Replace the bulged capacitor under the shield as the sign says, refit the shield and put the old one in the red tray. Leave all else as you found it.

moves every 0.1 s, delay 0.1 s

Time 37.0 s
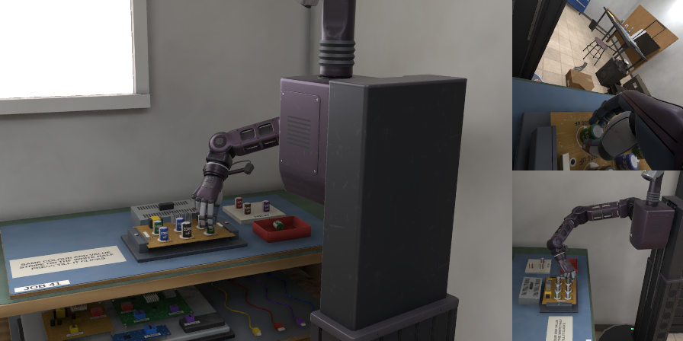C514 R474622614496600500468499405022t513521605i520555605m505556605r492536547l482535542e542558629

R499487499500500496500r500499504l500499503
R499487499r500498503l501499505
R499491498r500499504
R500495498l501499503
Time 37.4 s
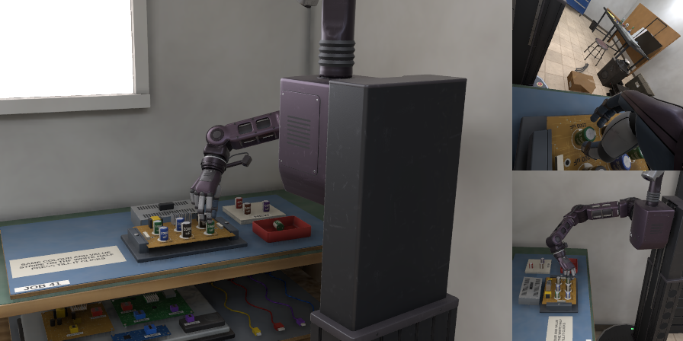C514 R473618614500600500468500405029t513518605i520560605m505560605r492534551l482533547e541556630

R500498499r500501503
Rr500500501l500500501
Rr500500501
Rt500505500i500495500m500495500
hold
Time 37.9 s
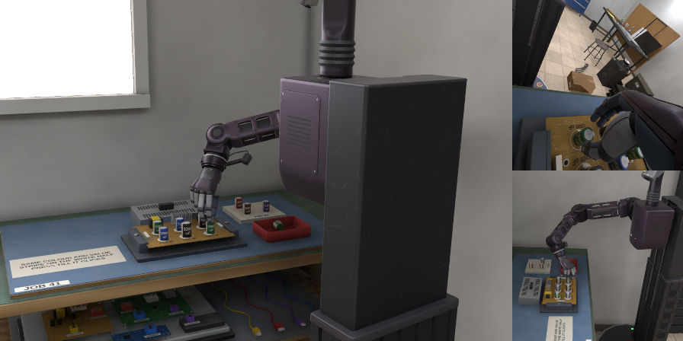C514 R473617614500600500468500405029t513518605i520560605m505560605r492534555l482533550e541555630

Rt500505500i500495500m500495500
Rt500505500i500495500m500495500
Rt500504500i500495500m500495500
Rt500505500i500494500m500495500
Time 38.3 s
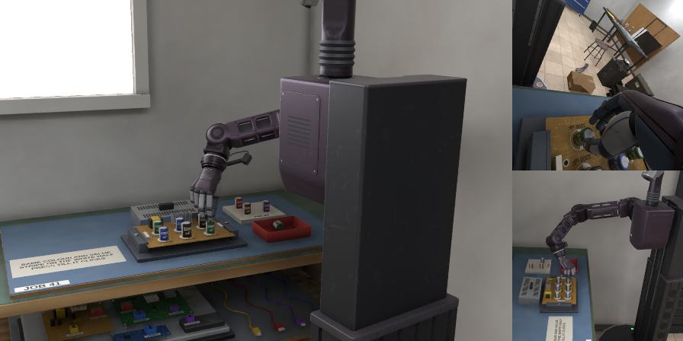C514 R473617614500600500468500405017t513524605i520554605m505554605r492534555l482533550e541555630

Rt500505500i500494500m500495500
Rt500505500i500494500m500495500
Rt500505500i499494500m500495500
Rt500505500i499495500m500494500
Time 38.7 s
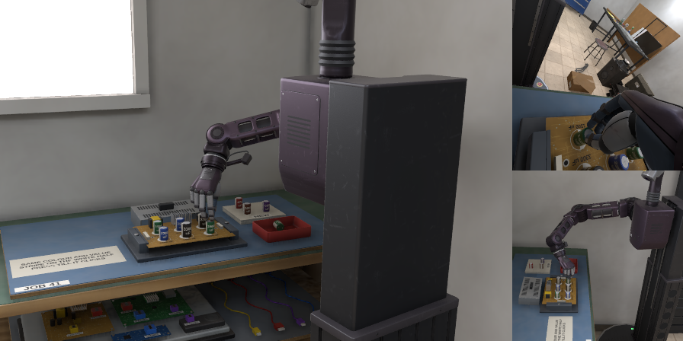C514 R473617614500600500468500405005t513530605i521547606m505548606r492534555l482533550e541555630

Rt500505500
R499502498t500504499i500496499m500498499
R499504498500499500500t500508497i499495498m500496498r500500499l500500499
R499506499t500510497i499495498m500495498r500500498l500500498
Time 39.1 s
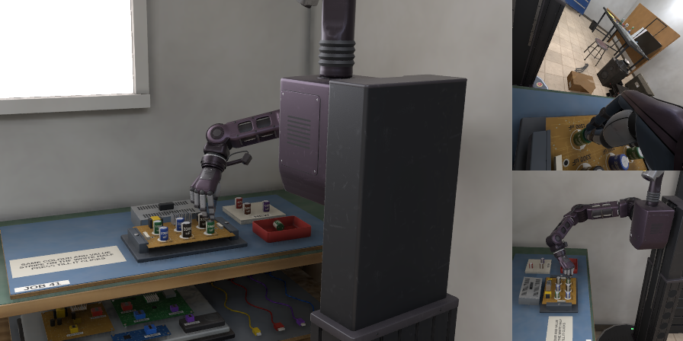C514 R473617614500600500468500405000t513534605i520543606m505543606r492534555l482533550e541555630

R500506499t500505498i499498499m500497499r500500497
R500508499t500506498i499497499m499497499l500500498
R500511499t501509497i498495498m499496498r500500498l500500498
R500512499t501512495i498494497m499495497r500500498
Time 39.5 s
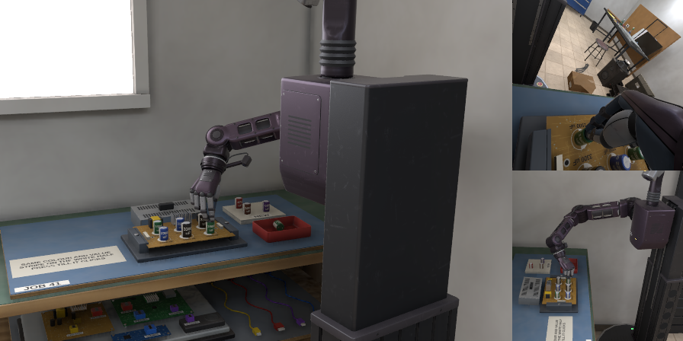C514 R473618614499600500468500405000t513536604i520542605m506542605r492534553l482533548e540556629

R500513499r500500498l501501498
R500514499r500500498
Ri498494498r500500498l500501498
hold
